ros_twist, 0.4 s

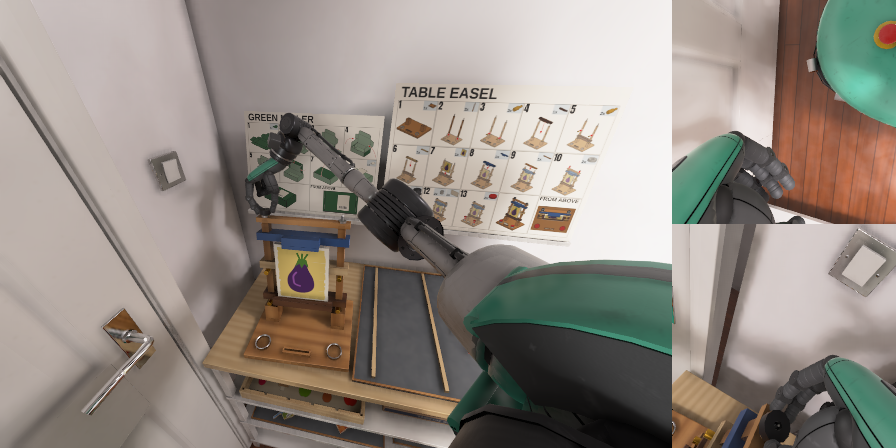R 629 -215 1161, -19 7 -98, 68 72 -8, 22, tips 14 28 124, 24 65 126, 7 64 125, -10 41 63, -21 40 56. L 4 360 482, -68 16 -72, -73 -9 67, 25, tips 15 -27 124, 21 -67 126, 4 -66 125, -12 -68 122, -27 -70 109. Base. Head -36 31. Camera 84 -52 1451, 68 -50 -53, -59 -81 1

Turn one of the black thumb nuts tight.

right_twist: {linear: {x: 0.001, y: 0.002, z: -0.002}, angular: {x: -0.26, y: 0.21, z: -1.74}}
right_gripper: {position: 0.006}
right_thumb: {thumb_x: 0.002, thumb_y: 0.014, thumb_z: -0.005}
right_index: {index_x: -0.001, index_y: -0.004, index_z: -0.001}
right_middle: {middle_x: -0.002, middle_y: -0.005, middle_z: -0.001}
right_ring: {ring_x: 0.000, ring_y: 0.000, ring_z: -0.007}
right_little: {little_x: -0.001, little_y: 0.000, little_z: -0.004}
left_twist: {linear: {x: 0.000, y: 0.000, z: 0.000}, angular: {x: 0.00, y: 0.00, z: 0.00}}
left_gripper: {position: 0.025}
left_thumb: {thumb_x: 0.000, thumb_y: 0.000, thumb_z: 0.000}
left_index: {index_x: 0.000, index_y: 0.000, index_z: 0.000}
left_middle: {middle_x: 0.000, middle_y: 0.000, middle_z: 0.000}
left_ring: {ring_x: 0.000, ring_y: 0.000, ring_z: 0.000}
left_little: {little_x: 0.000, little_y: 0.000, little_z: 0.000}
cmd_vel: {linear: {x: 0.000, y: 0.000}, angular: {z: 0.000}}
head: {pan: 0.00, tilt: 0.00}
